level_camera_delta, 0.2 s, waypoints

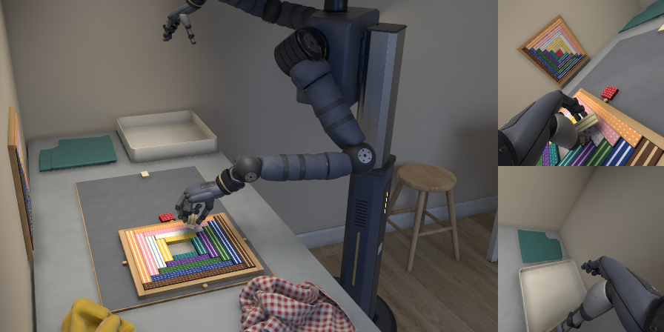R -243 373 1953, 0 100 0, -88 0 47, 96, tips 15 -12 123, 21 106 124, 4 106 125, -13 107 122, -28 104 102. L -147 740 1317, -27 96 1, 96 27 0, 21, tips 15 -28 124, 24 -64 125, 6 -64 125, -10 -41 63, -22 -40 56. Base. Camera 804, 1 40 91, 100 -1 0

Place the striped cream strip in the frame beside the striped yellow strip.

R500500500 L483502456499481504485t500497499i500502500m500501500r500500500l500500500 B500500500
